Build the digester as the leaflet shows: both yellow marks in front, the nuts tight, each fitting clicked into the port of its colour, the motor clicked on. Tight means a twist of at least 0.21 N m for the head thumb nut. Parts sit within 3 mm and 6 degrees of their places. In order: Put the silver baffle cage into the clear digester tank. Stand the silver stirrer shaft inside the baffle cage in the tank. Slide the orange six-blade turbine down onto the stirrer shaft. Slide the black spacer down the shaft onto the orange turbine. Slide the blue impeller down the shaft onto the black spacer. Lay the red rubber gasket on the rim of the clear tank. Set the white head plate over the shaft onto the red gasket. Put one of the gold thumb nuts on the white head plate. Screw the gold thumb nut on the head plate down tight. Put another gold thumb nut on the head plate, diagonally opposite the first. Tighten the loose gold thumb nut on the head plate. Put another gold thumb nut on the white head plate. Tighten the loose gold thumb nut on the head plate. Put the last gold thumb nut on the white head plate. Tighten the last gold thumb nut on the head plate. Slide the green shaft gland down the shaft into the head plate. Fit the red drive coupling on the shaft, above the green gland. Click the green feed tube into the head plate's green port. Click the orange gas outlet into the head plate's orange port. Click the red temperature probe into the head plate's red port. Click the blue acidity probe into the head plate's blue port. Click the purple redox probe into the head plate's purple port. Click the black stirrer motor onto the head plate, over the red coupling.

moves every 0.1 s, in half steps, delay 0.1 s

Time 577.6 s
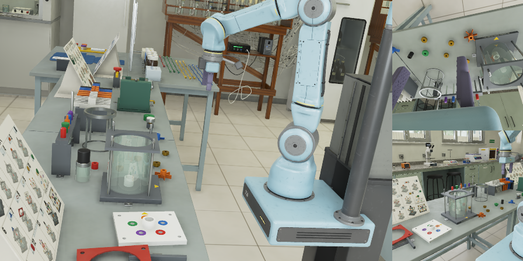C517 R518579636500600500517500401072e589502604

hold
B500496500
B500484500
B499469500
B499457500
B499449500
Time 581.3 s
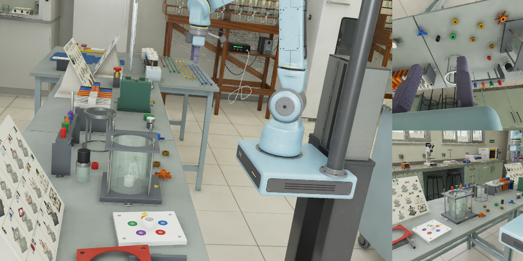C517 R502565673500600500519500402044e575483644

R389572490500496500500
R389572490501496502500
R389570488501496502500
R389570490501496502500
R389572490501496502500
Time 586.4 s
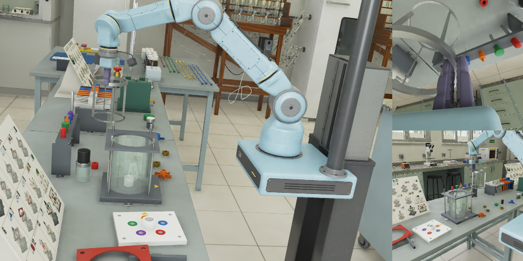C517 R431586643500600501485500401005e510517639

R532428403502546499500
R535438395502548499500
R537450390500550500500
R538464387500548500500
R538474383502550499500
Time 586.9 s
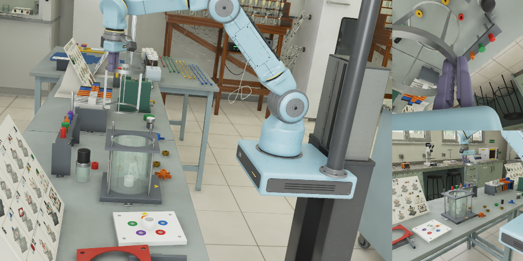C517 R441569615500600500443500418005e521508623

R538488379502550499500
R539496380500546500500
R539504389500544500500
R537510395500540500500
R527510421502530499500
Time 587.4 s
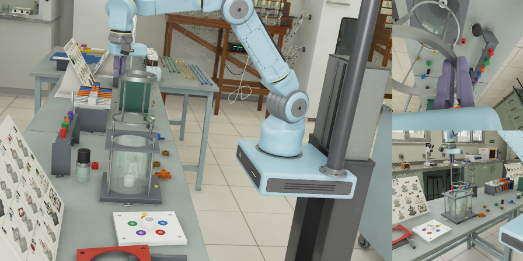C517 R451568583500600500412500452005e528507607

R516506453501518497500
R506502480499508498500
hold
hold
hold
R496504515501500497500
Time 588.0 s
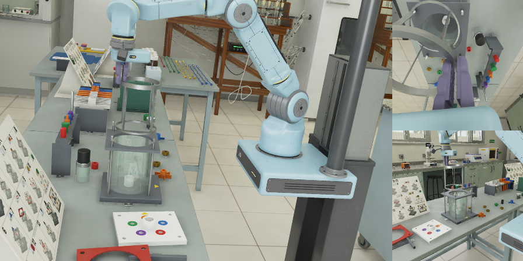C517 R453569573500600500407500462005e530509600

R488510532
R483522545501502497500
R485532544
R491540528
R497542512
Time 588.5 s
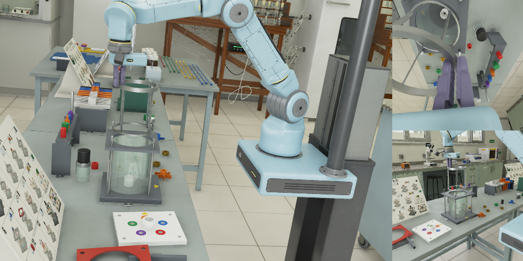C517 R450574582501600500407501463005e528509603

R501534502
R500524500
R502524499499500498500
R503536501
R501556502
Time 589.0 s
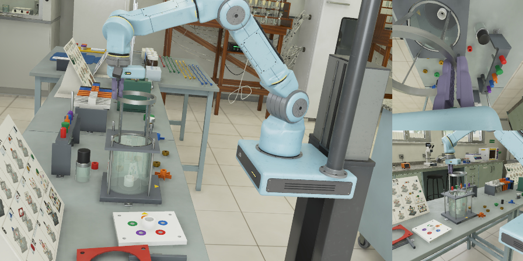C517 R450584583501600500407501463005e526511603

R500574500
R500584500
R501580502
R503568501
R502552499
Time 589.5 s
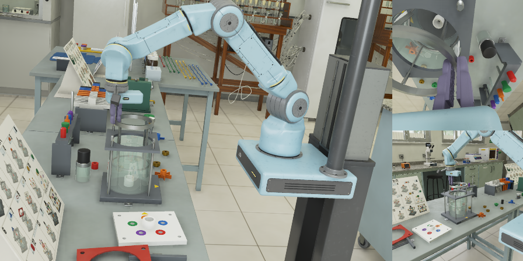C517 R450604583501600499407501463005e521517600

R502536499
R501526502
R501512502
hold
hold
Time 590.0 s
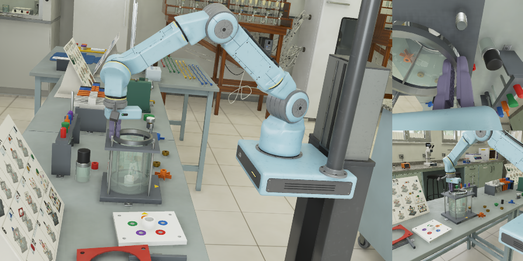C517 R450615583501600500407501463005e518521598

R500498500
R500500500500500500510
R500500500500500500509
hold
hold
R500498500
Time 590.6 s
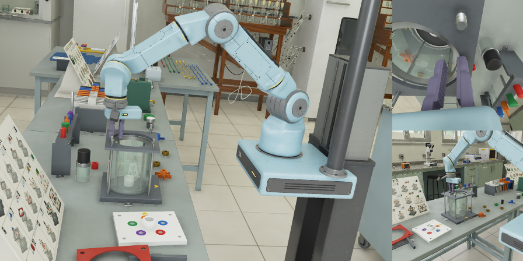C517 R450614583501600499407501463015e518521598

R498488501
R497474499500498500500
R496456500499488498500
R494446507497476499500
R485454529494452496500
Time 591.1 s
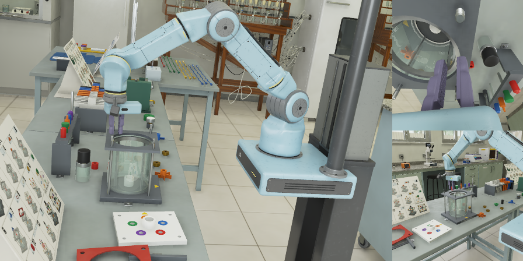C517 R449609583502600499409501460015e519519600

R477470550492428493512
R469482565491418491500
R467488566493416490500e455518569
R467492566495416489500e455528565
R468494568497420488500
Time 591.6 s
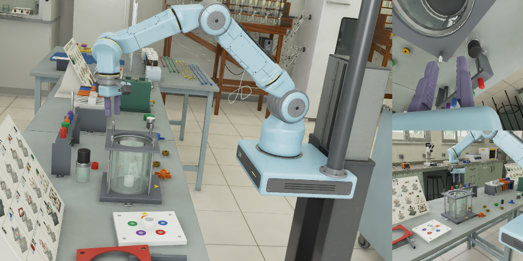C517 R443600597510599496451501413027e512519616

R468494570499418487500
R468496568499420487500
R466496569501420488500
R466496569504420489500
R465496571504418489500
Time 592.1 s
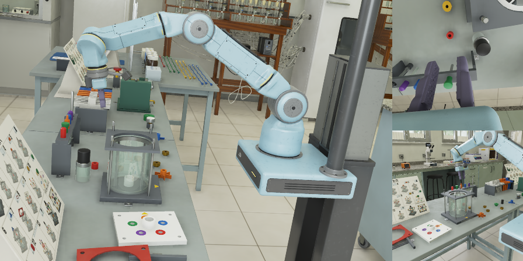C517 R434599616520598507526501403027e502530627

R464498574506418489500
R462496575508416490500
R459496574510414493500
R457496577511412495500
R456496580514410496500
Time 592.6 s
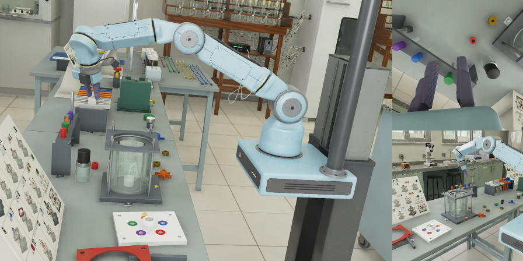C517 R424598637515595528587500451027e497538632

R455496578513410499500
R455494574512410501500
R453494575512410503500
R452496573511410506500
R456496567510414507500
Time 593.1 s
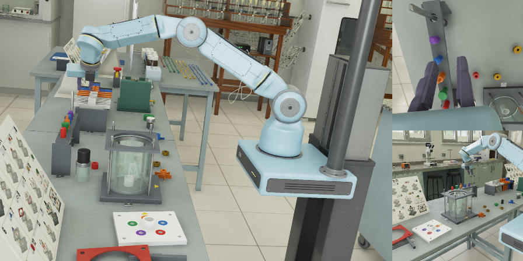C517 R412597658486590541595500533027e499534643

R466496551507434506500
R475496531504454505500
R486498513502476504500
hold
hold
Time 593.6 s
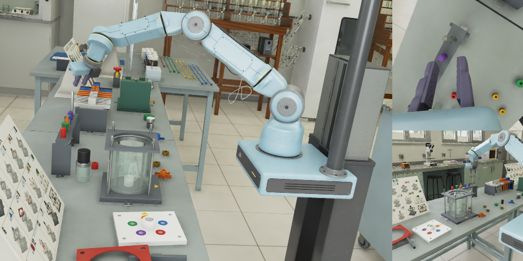C517 R404596671462587533564499576027e503530656

hold
R497514503
R491532504
R481552507498500501500
R477564508
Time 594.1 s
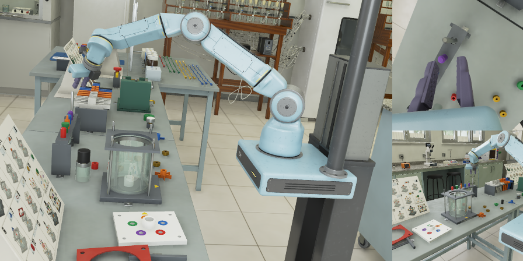C517 R403599671462587533564500576027e501532656

R476566511
R477562508
R480550509
R482540508
R485526505
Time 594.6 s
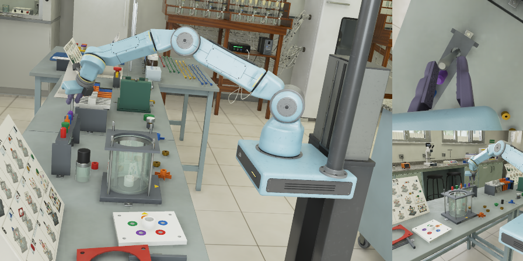C517 R397615674462587532564500576027e495546657

R489518501
hold
hold
R500498500500500500473
hold
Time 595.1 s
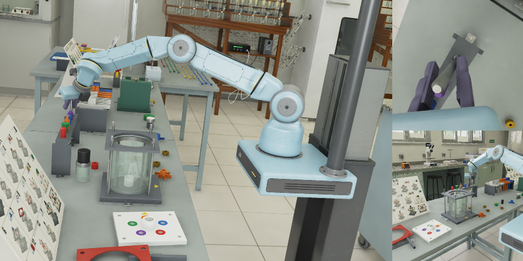C517 R395620675461587532564501576027e493551657

hold
hold
hold
hold
R500498500
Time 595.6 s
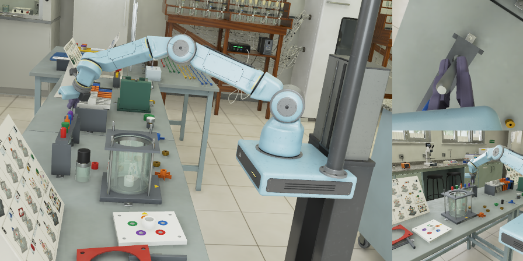C517 R395620675462587532564501576009e493552657

R500488500
R499474498
R499448498
R500432500
R500438500
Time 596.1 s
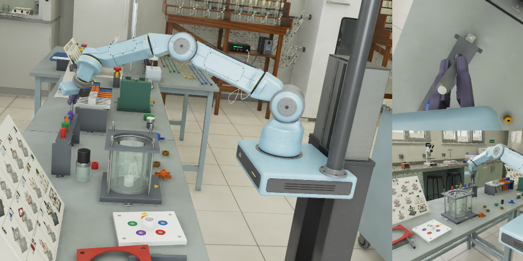C517 R395614675462587532564501576008e494549657

R500454500
R500476500
hold
hold
hold
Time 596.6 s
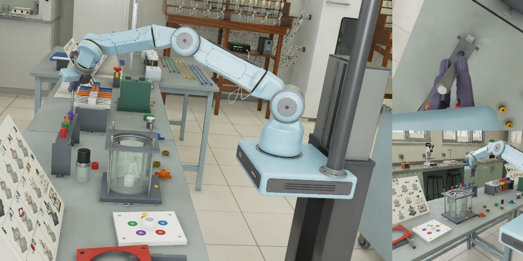C517 R395604675462587532564501576008e495545656

hold
R500496500
R500492500
R500488500
R500486500
R500488500
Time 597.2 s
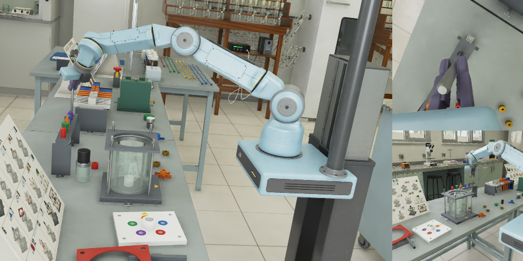C517 R395602675462587532564501577008e495545656

R500490500
R503488501
hold
hold
R502496499
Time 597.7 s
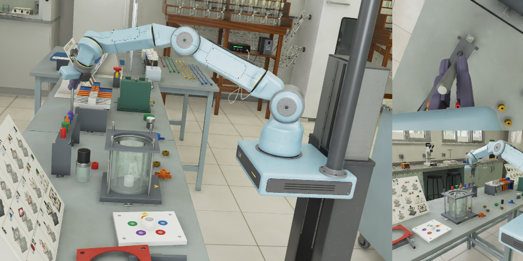C517 R395602675462587531564500577008e495545656

R502502499
hold
R500502500500500500500
R502492499
R502492499
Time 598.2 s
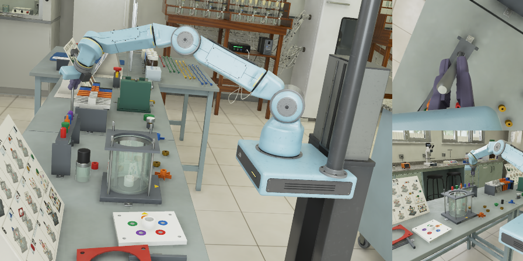C517 R395601675461587532564501576008e496544656

hold
hold
hold
R500486500
R500468500
R502448499
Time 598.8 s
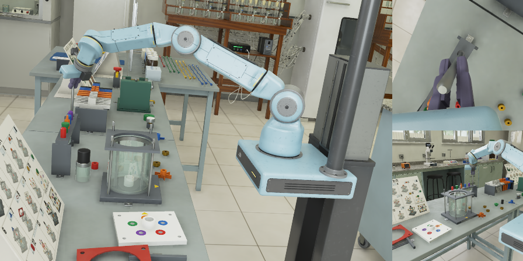C517 R395600675461587532564501577009e496543656

R500432500
R500422500500504500500
R505422496500510500500
R520432477500524500500
R540440457501536502500
